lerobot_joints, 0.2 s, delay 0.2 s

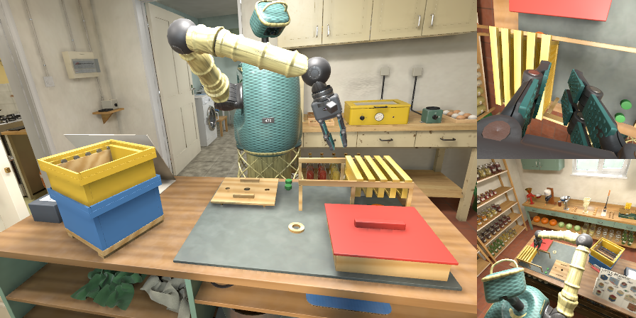R joints 123 12 65 99 -58 -52 -89, 676 213 240, 6 31 -95, -27 -91 -32, 27. Torso joints 608. Base. Camera 1518 -20 497, -94 -10 -34, -8 99 -7
{"j1.pos": 122.9, "j2.pos": 11.6, "j3.pos": 65.1, "j4.pos": 99.3, "j5.pos": -57.6, "j6.pos": -51.8, "j7.pos": -89.4, "grip.pos": 24, "t1.pos": 608.3, "forward.pos": 0.0, "left.pos": 0.0, "turn_left.pos": 0.0}

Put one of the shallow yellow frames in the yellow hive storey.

{"j1.pos": 118.4, "j2.pos": 6.3, "j3.pos": 66.5, "j4.pos": 95.3, "j5.pos": -60.3, "j6.pos": -50.0, "j7.pos": -94.9, "grip.pos": 24, "t1.pos": 608.7, "forward.pos": 0.0, "left.pos": 0.0, "turn_left.pos": 0.0}
